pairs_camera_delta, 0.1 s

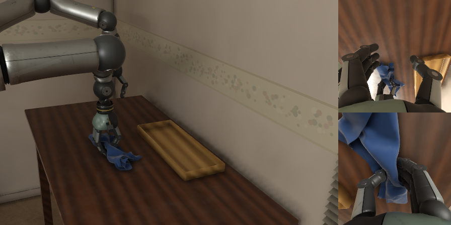R -231 132 1357, -3 93 37, -91 13 -40, 9, tips 0 -21 146, 23 7 148, 0 6 148, -23 7 148. L -244 -75 1554, -4 93 37, 98 -2 17, 71, tips 0 46 145, 23 -44 147, 0 -43 147, -23 -44 147. Base. Camera 649, 4 -93 -37

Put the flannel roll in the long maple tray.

R: position x=+2 y=+1 z=+0 rotation rx=-0.3 ry=+0.1 rz=+0.0 grip=-9 thumb thumb_x=+0 thumb_y=+19 thumb_z=-7 index index_x=+0 index_y=-9 index_z=-4 middle middle_x=+0 middle_y=-10 middle_z=-5 ring ring_x=+0 ring_y=-11 ring_z=-5 | L: position x=+0 y=+0 z=+0 grip=+1 thumb thumb_x=+0 thumb_y=+0 thumb_z=+0 index index_x=+0 index_y=+0 index_z=+0 middle middle_x=+0 middle_y=+0 middle_z=+0 ring ring_x=+0 ring_y=+0 ring_z=+0 | base forward=+0 left=+0 turn_left=+0.0
